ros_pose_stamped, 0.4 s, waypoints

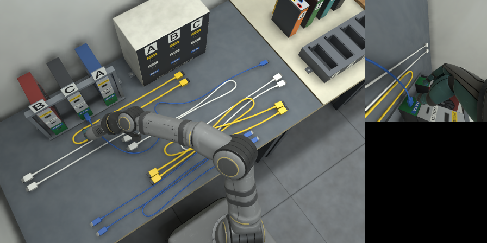R 587 200 91, 64 0 -77, 0 100 1, 14, tips 13 21 104, 13 58 105, 6 37 62. Base. Camera 87 182 1127, 32 -21 -92, -56 -83 0
pose: {position: {x: 0.5874, y: 0.2002, z: 0.0910}, orientation: {x: 0.003, y: 0.940, z: 0.002, w: 0.342}}
gripper: {position: 0.0138}
thumb: {thumb_x: 0.0125, thumb_y: 0.0210, thumb_z: 0.1044}
index: {index_x: 0.0127, index_y: 0.0581, index_z: 0.1054}
middle: {middle_x: 0.0057, middle_y: 0.0368, middle_z: 0.0623}
base: {forward: 0.0000, left: 0.0000, turn_left: 0.000}

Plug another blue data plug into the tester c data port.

pose: {position: {x: 0.5872, y: 0.2017, z: 0.0908}, orientation: {x: 0.003, y: 0.940, z: 0.002, w: 0.341}}
gripper: {position: 0.0140}
thumb: {thumb_x: 0.0122, thumb_y: 0.0207, thumb_z: 0.1045}
index: {index_x: 0.0129, index_y: 0.0582, index_z: 0.1055}
middle: {middle_x: 0.0057, middle_y: 0.0361, middle_z: 0.0618}
base: {forward: 0.0000, left: -0.0142, turn_left: 0.000}
